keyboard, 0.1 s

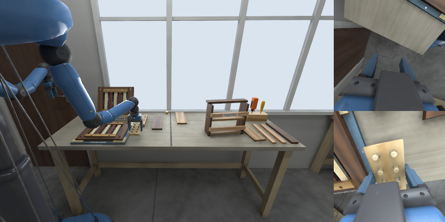R -241 579 1032, 0 100 0, 100 0 0, 79. L -924 357 1187, 0 100 6, 23 6 -97, 63. Base. Camera 648, 0 38 92, 100 0 0

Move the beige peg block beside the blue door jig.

R> d1 f2 x10
